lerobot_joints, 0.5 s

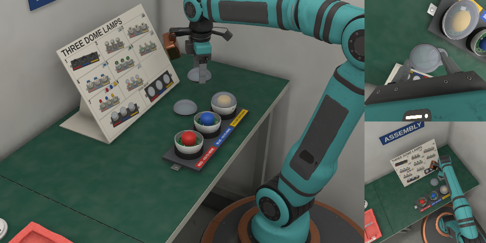R joints 0 -20 123 0 77 -59, 447 3 907, 0 0 -100, -86 51 0, 75. Camera -503 890 1612, 63 -54 -57, -65 -76 0
{"j1.pos": -0.5, "j2.pos": -19.8, "j3.pos": 123.2, "j4.pos": -0.1, "j5.pos": 76.6, "j6.pos": -59.1, "grip.pos": 68}

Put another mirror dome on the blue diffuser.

{"j1.pos": -14.8, "j2.pos": -29.9, "j3.pos": 128.2, "j4.pos": -0.1, "j5.pos": 81.7, "j6.pos": -44.3, "grip.pos": 66}
